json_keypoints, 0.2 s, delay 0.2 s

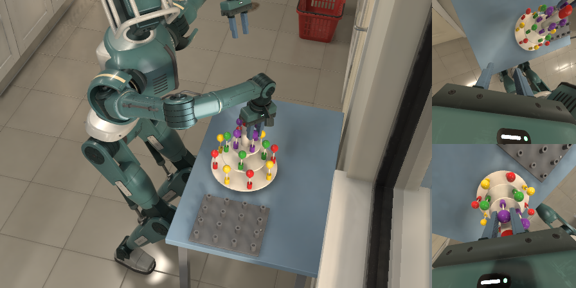R 468 -72 218, -6 -3 -100, -61 -79 6, 25. L 294 259 353, 31 -29 -91, -42 -90 15, 44. Base. Camera 821 -1385 1577, -24 65 -72, 93 36 2
{"right": {"points": [475.3, -69.4, 337.6, 482.0, -54.7, 216.6, 454.4, -90.2, 219.1]}, "left": {"points": [257.1, 293.7, 461.9, 280.9, 230.0, 358.0, 307.7, 287.5, 348.6]}, "base": [0.0, 0.0, 0.000]}

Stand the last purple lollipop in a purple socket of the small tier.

{"right": {"points": [475.4, -69.7, 324.7, 475.0, -64.3, 204.3, 462.0, -80.9, 205.5]}, "left": {"points": [257.3, 293.7, 461.8, 281.1, 230.0, 357.9, 307.8, 287.5, 348.6]}}
